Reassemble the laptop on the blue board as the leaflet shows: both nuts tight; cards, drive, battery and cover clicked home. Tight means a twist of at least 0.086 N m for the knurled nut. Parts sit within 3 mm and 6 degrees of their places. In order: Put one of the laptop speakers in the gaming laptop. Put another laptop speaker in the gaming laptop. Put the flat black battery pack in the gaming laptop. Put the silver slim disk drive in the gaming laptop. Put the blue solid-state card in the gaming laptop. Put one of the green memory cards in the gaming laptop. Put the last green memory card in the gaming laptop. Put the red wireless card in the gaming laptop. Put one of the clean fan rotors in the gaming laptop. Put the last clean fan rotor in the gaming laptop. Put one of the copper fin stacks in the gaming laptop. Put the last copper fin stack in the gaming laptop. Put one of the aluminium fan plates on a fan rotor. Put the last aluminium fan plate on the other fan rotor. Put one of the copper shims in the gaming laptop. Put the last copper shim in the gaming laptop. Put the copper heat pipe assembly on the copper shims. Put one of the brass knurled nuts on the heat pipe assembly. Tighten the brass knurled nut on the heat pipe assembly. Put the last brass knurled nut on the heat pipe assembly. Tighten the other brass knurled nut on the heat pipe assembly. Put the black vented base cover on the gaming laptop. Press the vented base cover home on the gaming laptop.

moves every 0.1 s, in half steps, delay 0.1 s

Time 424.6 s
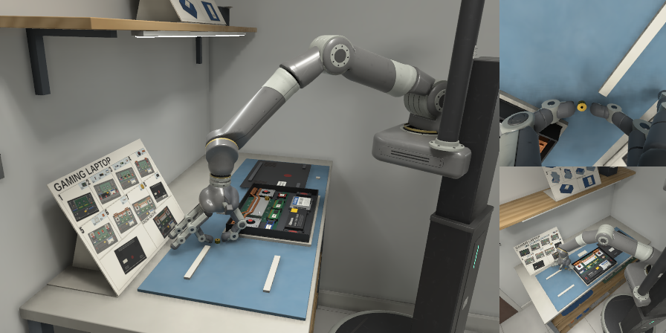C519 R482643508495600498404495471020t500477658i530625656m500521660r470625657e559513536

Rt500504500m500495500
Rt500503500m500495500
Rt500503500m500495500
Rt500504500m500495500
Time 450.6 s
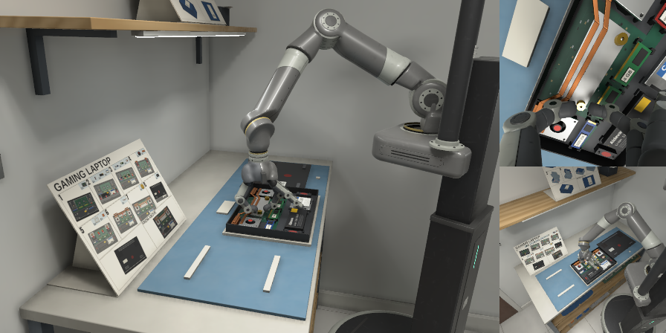C519 R515636546507600502597493523017t500478658i530625657m500519660r470625657e565496587

hold
Rt500505500m500495500
hold
R500500500498500501500t500505500m500495500
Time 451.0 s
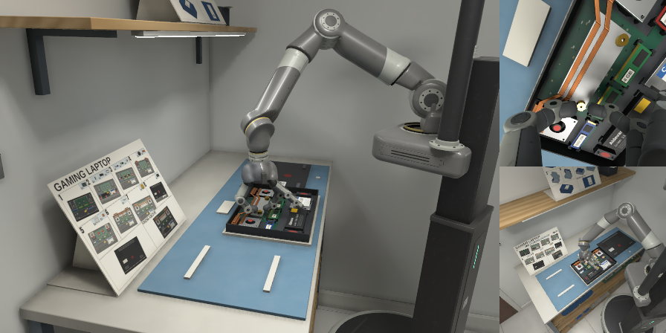C519 R515636546506600502597493523012t500481658i530625657m500516660r470625657e565496587

Rt500499500m500494500
Rm500495500
Rt500503498m500495497r500499501
Ri500498502r500497503
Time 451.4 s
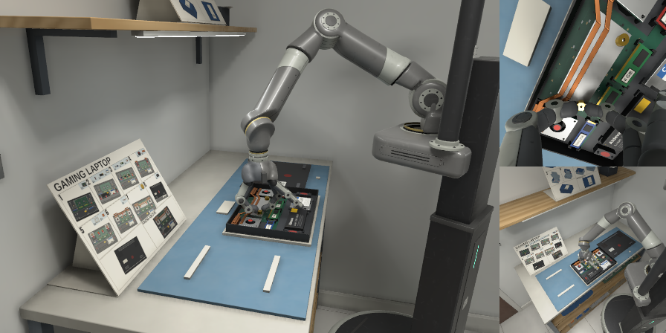C519 R515636546506600501597494523009t500480658i530625657m500512661r470625657e565496587

Rt500506498i500497502m500496497r500496503
Ri500497503r500497502
hold
Ri500496503m500494497r500497502
